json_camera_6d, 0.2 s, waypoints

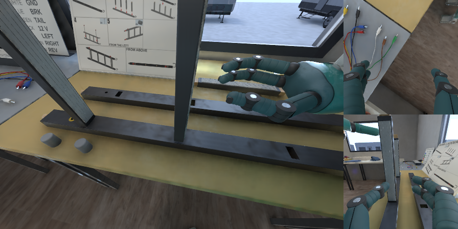R 99 -48 182, -99 -7 14, 14 -75 64, 48, tips 0 -33 146, 12 32 147, -12 32 147. L -544 -26 131, -11 52 85, 33 82 -46, 126, tips 0 75 145, 12 -74 147, -12 -74 147. Base. Head -15 48. Camera 241, 0 -67 -74
{"right": {"position": [0.099, -0.048, 0.182], "rotation": [-0.055, -0.656, -0.753, 0.144, -0.751, 0.644], "gripper": 0.048, "thumb": [0.000, -0.033, 0.146], "index": [0.012, 0.032, 0.147], "middle": [-0.012, 0.032, 0.147]}, "left": {"position": [-0.544, -0.026, 0.131], "rotation": [0.935, -0.230, 0.268, 0.334, 0.823, -0.459], "gripper": 0.126, "thumb": [0.000, 0.075, 0.145], "index": [0.012, -0.074, 0.147], "middle": [-0.012, -0.074, 0.147]}, "base": [0.000, 0.000, 0.000], "head": [-0.260, 0.836]}

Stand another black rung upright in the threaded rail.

{"right": {"position": [0.117, -0.060, 0.209], "rotation": [-0.191, -0.637, -0.747, 0.061, -0.767, 0.639], "gripper": 0.048, "thumb": [0.000, -0.033, 0.146], "index": [0.012, 0.032, 0.147], "middle": [-0.012, 0.032, 0.147]}, "left": {"position": [-0.545, -0.026, 0.131], "rotation": [0.935, -0.230, 0.268, 0.334, 0.823, -0.459], "gripper": 0.126, "thumb": [0.000, 0.075, 0.145], "index": [0.012, -0.074, 0.147], "middle": [-0.012, -0.074, 0.147]}, "base": [0.000, 0.000, 0.000], "head": [-0.259, 0.835]}
